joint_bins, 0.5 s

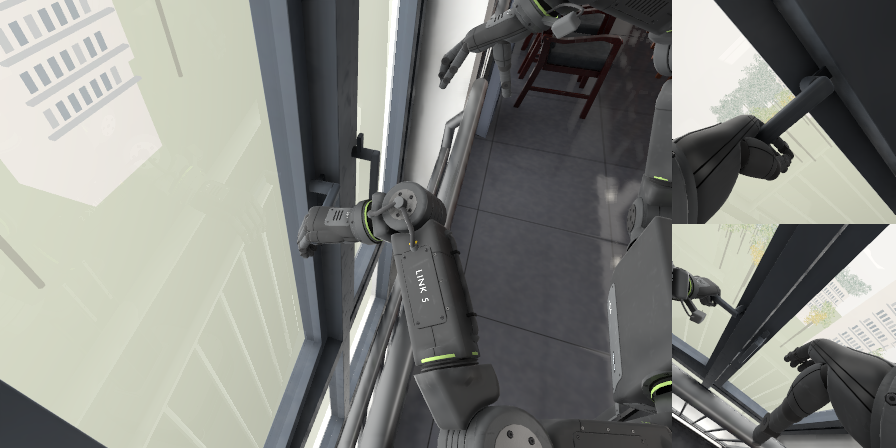R joints 169 21 -134 74 135 -81 33, 470 -144 1616, 0 0 -100, 100 0 0, 81, tips 13 -10 103, 18 89 104, 3 90 105, -11 90 102, -24 88 86. L joints 107 29 -80 87 53 -81 64, 654 105 1430, 36 0 -93, -93 -11 -35, 0, tips 13 -44 100, 17 -48 105, 3 -39 103, -10 -40 101, -23 -47 91. Torso joints 917. Camera 452 501 1957, 26 -63 -74, -93 -36 -2

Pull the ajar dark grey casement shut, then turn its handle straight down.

128 128 128 128 128 128 128 255 128 128 128 128 128 128 128 128 128 128 128 128 128 128 128 157 139 96 146 156 133 145 1 123 153 145 129 114 136 127 122 133 128 125 129 127 127 128 128
